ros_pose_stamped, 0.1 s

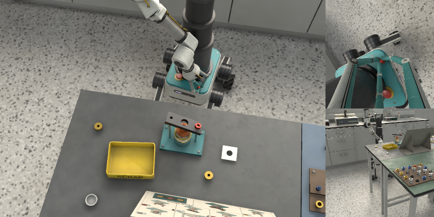R 126 69 419, -18 29 -94, 49 -80 -34, 4, tips 0 -5 198, 10 5 200, -8 4 199. Base. Camera 1163 254 2065, -46 -17 -87, -33 94 -1
pose: {position: {x: 0.1255, y: 0.0692, z: 0.4190}, orientation: {x: -0.947, y: -0.269, z: 0.050, w: 0.167}}
gripper: {position: 0.0036}
thumb: {thumb_x: 0.0000, thumb_y: -0.0051, thumb_z: 0.1985}
index: {index_x: 0.0096, index_y: 0.0051, index_z: 0.1995}
middle: {middle_x: -0.0078, middle_y: 0.0036, middle_z: 0.1991}
base: {forward: 0.0000, left: 0.0000, turn_left: 0.000}

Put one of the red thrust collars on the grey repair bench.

pose: {position: {x: 0.1255, y: 0.0696, z: 0.4224}, orientation: {x: -0.947, y: -0.269, z: 0.050, w: 0.168}}
gripper: {position: 0.0000}
thumb: {thumb_x: 0.0000, thumb_y: 0.0011, thumb_z: 0.1957}
index: {index_x: -0.0044, index_y: -0.0011, index_z: 0.1945}
middle: {middle_x: 0.0062, middle_y: -0.0004, middle_z: 0.1941}
base: {forward: 0.0000, left: -0.0001, turn_left: 0.000}
